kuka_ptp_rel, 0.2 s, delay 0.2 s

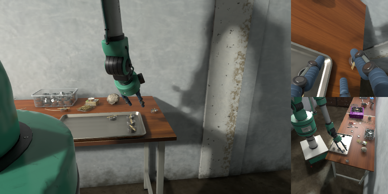R joints -25 30 33 102 7 -31 88, 756 322 89, 67 25 -69, 65 24 72, 61. Torso joints 151. Camera 29 -283 385, 76 58 -28, 61 -80 1

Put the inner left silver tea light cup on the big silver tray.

PTP_REL {A1 1.80, A2 1.69, A3 -0.50, A4 -2.27, A5 -2.59, A6 1.09, A7 1.33}
